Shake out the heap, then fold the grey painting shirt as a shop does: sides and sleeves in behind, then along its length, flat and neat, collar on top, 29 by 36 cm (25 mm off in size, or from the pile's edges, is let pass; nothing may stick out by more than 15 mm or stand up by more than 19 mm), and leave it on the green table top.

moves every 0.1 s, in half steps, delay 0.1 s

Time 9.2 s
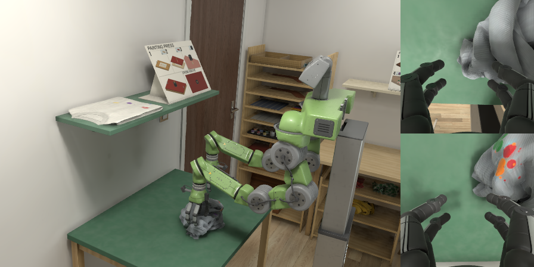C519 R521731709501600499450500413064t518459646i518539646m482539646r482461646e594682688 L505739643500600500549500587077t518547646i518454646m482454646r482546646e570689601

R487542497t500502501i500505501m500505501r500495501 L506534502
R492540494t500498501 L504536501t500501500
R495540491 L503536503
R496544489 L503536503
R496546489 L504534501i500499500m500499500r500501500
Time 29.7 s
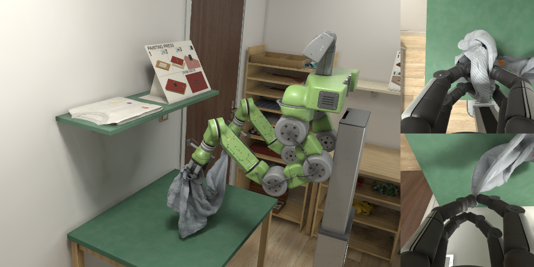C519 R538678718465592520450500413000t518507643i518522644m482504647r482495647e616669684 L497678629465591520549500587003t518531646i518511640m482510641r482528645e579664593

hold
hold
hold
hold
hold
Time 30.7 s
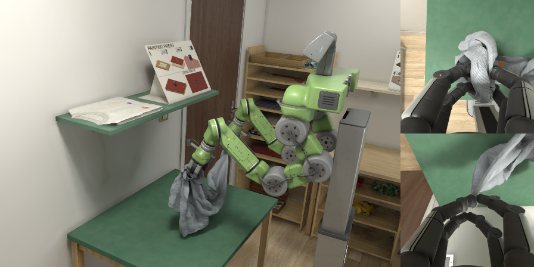C519 R538678718465592520450500413000t518507643i518522644m482504647r482495647e616669684 L498678629465591520549500587003t518531646i518511640m482510641r482528645e579664593

hold
hold
hold
hold
hold
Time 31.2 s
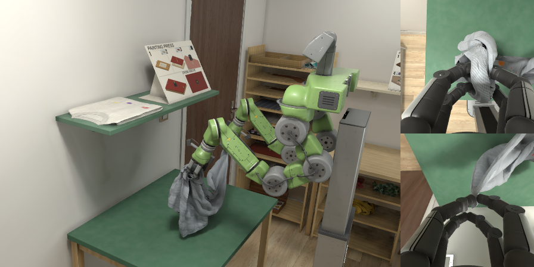C519 R538678718465592520450500413000t518507643i518522644m482504647r482495647e616669684 L497678629465591520549500587003t518531646i518511640m482510641r482528645e579664593

hold
hold
hold
hold
hold
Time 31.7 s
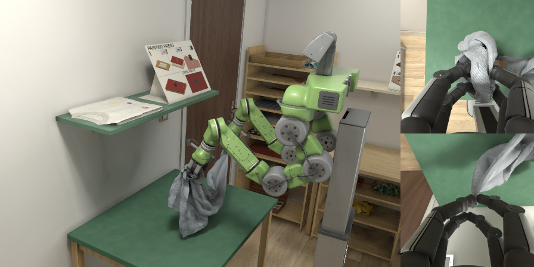C519 R538678718465592520450500413000t518507643i518522644m482504647r482495647e616669684 L497678629465591520549500587003t518531646i518511640m482510641r482528645e579664593

hold
R500498500 L502498501 B499500500
R497498503 L499498502 B498501500
R496498505 L497498503 B496501500
R495498503 L495498503 B495501499
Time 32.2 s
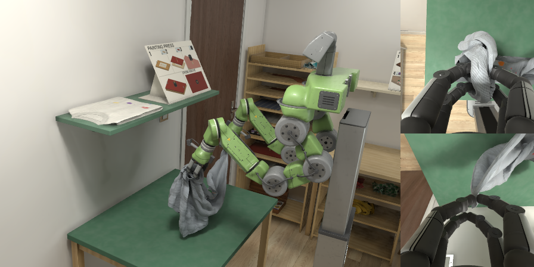C519 R538678718465592520450500413000t518507643i518522644m482504647r482495647e616669684 L497678629465591520549500587003t518531646i518511640m482510641r482528645e579663592

R493498505 L493498505 B494501499
R492498506 L492496506 B493502499
R490498509 L491498508 B492502499
R487498510 L488498508502498501500 B491502499
R485498508500498500500 L487498510 B490502499
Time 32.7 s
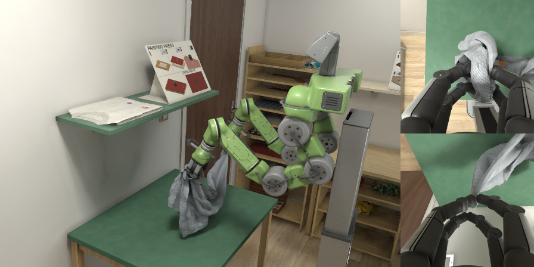C519 R538678718465592520450500413000t518507643i518522644m482504647r482495647e616668683 L497678629465591520550500587003t518531646i518511640m482510641r482528645e579663592

R484498510 L485498511 B489503499
R483498512 L485498511 B488503498
R480498515 L483498512 B487503498
R479498516 L481498513 B486503498
R479498516 L480498515500498500500 B486503499
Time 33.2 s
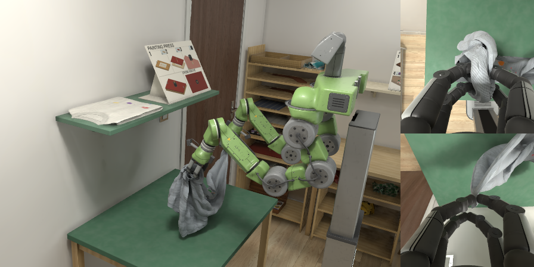C519 R538678718465592520450500413000t518507643i518522644m482504647r482495647e616667681 L497678629465591520549500587003t518531646i518511640m482510641r482528645e579662590

R477498515 L480498515 B485504498
R476498516500498503500 L479498516 B485504498
R475498518 L479498516e474500512 B484504498
R476498516e484498510 L477498515502498501500e473502514 B484504498
R475498518 L476498516 B483504498
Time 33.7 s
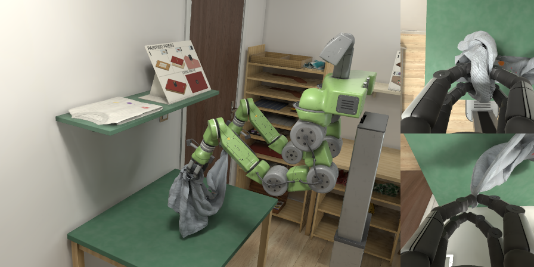C519 R537678718465592519451499413000t518507643i518522644m482504647r482495647e616666680 L497678629465591520549500587003t518531646i518511640m482510641r482528645e579661588

R475496518500498500500 L477496518 B483504498
R475498518 L477498518 B483504498
R475498518 L477496518 B483504498
R473498519 L476498516 B483504498
R473498519 L476498516502498501500 B483504498
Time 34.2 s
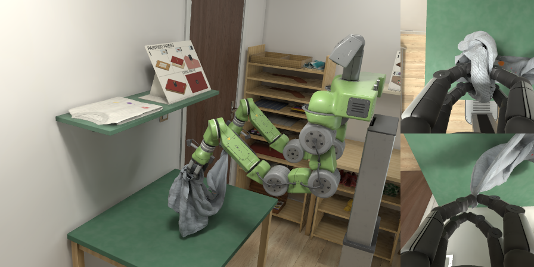C519 R538678717465592519451499413000t518507643i518522644m482504647r482495647e618663677 L498678629465591520549500587003t518531646i518511640m482510641r482528645e580659586

R475498518 L476498516 B484504498
R475498518502498501500 L479498516 B484504498
R476498516 L479496516 B484504498
R476498516 L480498515499498502500 B484503498
R477498515 L480496515 B485503498
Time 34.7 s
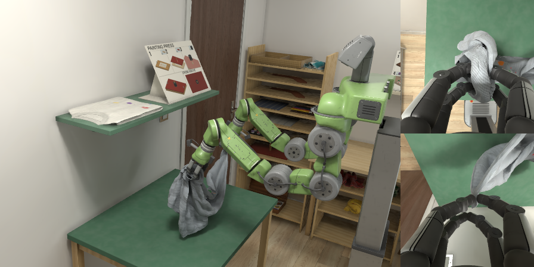C519 R538679717465592519451500413000t518507643i518522644m482504647r482495647e619661675 L497678629465591520549500587003t518531646i518511640m482510641r482528645e580657584

R480496515 L483498514 B486503498
R480498515 L481498513 B487504499
R480498515500498500500 L483498512 B487503499
R481498510 L483498512 B488503499
R484498510 L487498510502498501500 B489502498
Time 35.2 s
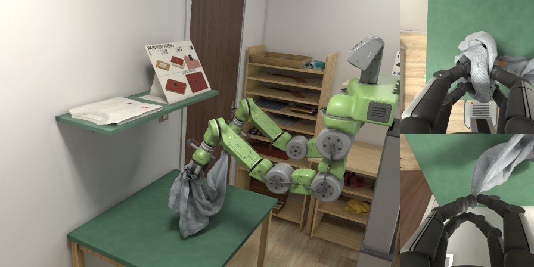C519 R537678717465592519451500413000t518507643i518522644m482504647r482495647e620658673 L498679628464591520549500587003t518531646i518511640m482510641r482528645e581655583

R487496510 L490496509 B490503499
R490498509 L490496509 B491502499
R491498508 L491496508 B492502499
R492498506 L492500506 B493501499
R492498506 L493498505 B495501499
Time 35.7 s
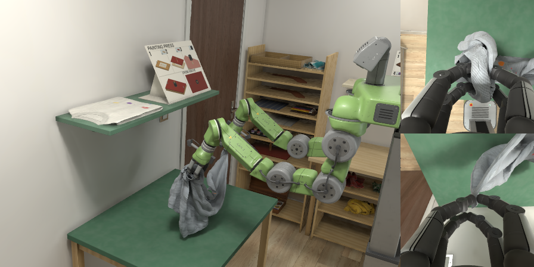C519 R538678717465592519451500413000t518507643i518522644m482504647r482495647e621656672 L498678628464591520549500587003t518531646i518511640m482510641r482528645e582654582

R496498505 L495498503 B496501499
R497498503 B497501500
R499498502 L500500500
hold
hold
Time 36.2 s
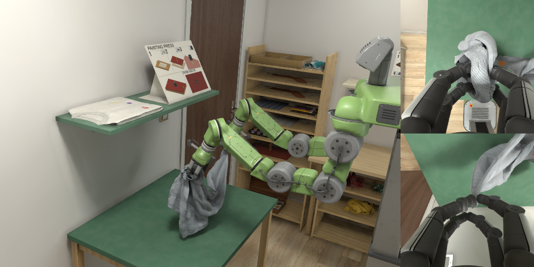C519 R538678717465592520451500413000t518507643i518522644m482504647r482495647e621655671 L498678628464591520549500587003t518531646i518511640m482510641r482528645e582653581

L503498500
hold
hold
hold
hold
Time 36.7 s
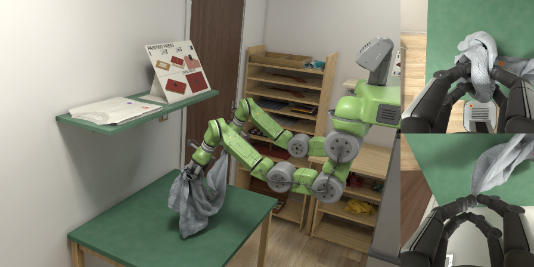C519 R537678717465592520451500413000t518507643i518522644m482504647r482495647e621655671 L498678628464591520549500587003t518531646i518511640m482510641r482528645e582653581

hold
hold
hold
hold
hold
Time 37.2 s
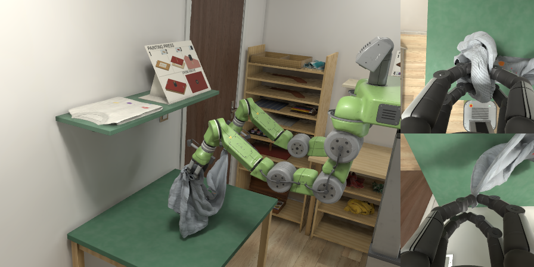C519 R537678717465592520451500413000t518507643i518522644m482504647r482495647e621655671 L498678628464591520549500587003t518531646i518511640m482510641r482528645e582653581

hold
hold
hold
hold
hold
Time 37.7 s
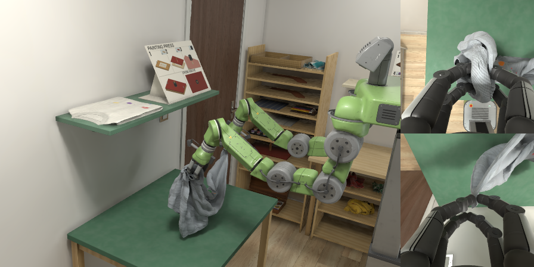C519 R537678717465592520451500413000t518507643i518522644m482504647r482495647e621655671 L498678628464591520549500587003t518531646i518511639m482510641r482528645e582653581

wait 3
R509488502503500505500 L501488496503500505500
R515476507508500512500 L501476490508500512500
R527460515510500516500 L498458483508500515500
R536444519508500515500 L496442476508500515500
R542430525508500515500 L493428474508500515500
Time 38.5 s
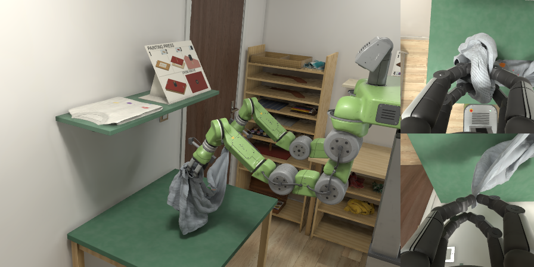C519 R540674719459588524451500413000t518507643i518522644m482504647r482495647e624657671 L497674627458588524549500587003t518531646i518511639m482510641r482528645e584655579

R542422527508500515500 L492422472508500515500
R542418527508500515500 L490416471508500515500
R542416527508500515500 L490416471508500515500
R540418523508500515500 L492418475508500515500
R534420518508500515500 L495420478508500515500
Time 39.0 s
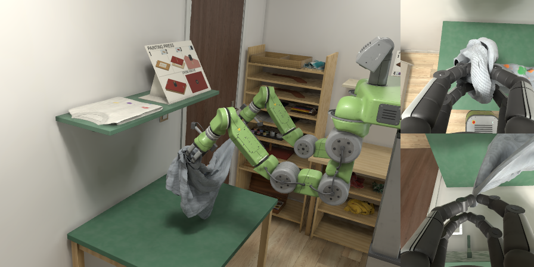C519 R550654726447579530451500413000t518507643i518522644m482504647r482495647e630656674 L494654620447579530549500587003t518531646i518511639m482510641r482528645e583651576

R530422514508502512500 L498422480510500513500
R527422512507502511500 L500422482508500512500e484480497
R524420509507500511500 L501418483507500511500
R522416508507500511500 L500414484507500511500
R522414508507500511500 L502414486507500511500
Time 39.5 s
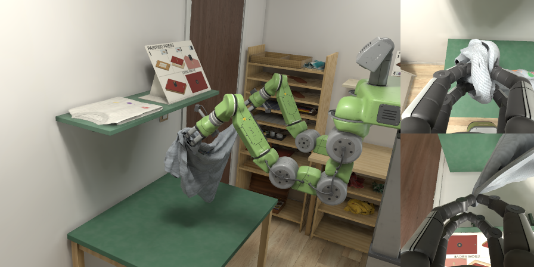C519 R558630731438569536450500413000t518507643i518522644m482504647r482495647e631648679 L492630615438569536550500587003t518531646i518511639m482510641r482528645e580643574

R522418508507500511500 L504418485507500511500
R519426505507500511500 L506426487507500511500
R516436503507500511500 L505436488507498511500
R514454502507500511500 L503454490507498511500
R510470501505500509500 L504470493507500511500
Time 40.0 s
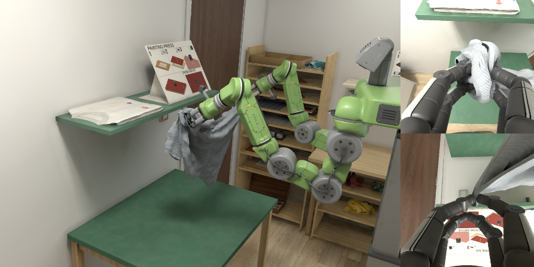C519 R561612733432562539450500413000t518507643i518522644m482504647r482495647e631641683 L493612612432562539550500587003t518530646i518511639m482510641r482528645e578636573

R506486499503500505500 L503484497504500508500
L501494498502500504500
R501498498502500501500
hold
hold
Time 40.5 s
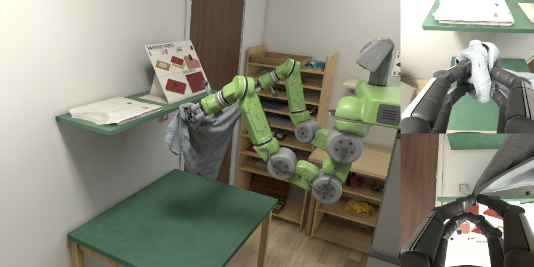C519 R562608733429557541450500413000t518507643i518522644m482504647r482495647e631641684 L492608612429557541550500587003t517530646i518511639m482510641r482528645e578636573

hold
R504498498
hold
hold
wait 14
R513484500 L504484485
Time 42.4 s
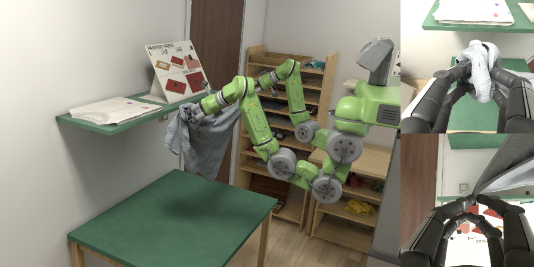C519 R562608733429557541450500413000t518507643i518522644m482504647r482495647e631641684 L492608612429557541550500587003t517530646i518511639m482510641r482528645e578636573

R525466505 L506466471e482482493
R538448508e501480511 L509448455e473470485
R545438509 L509438448
R540442508e503468518 L508442452e477460481
R533470507 L508470462e480484486
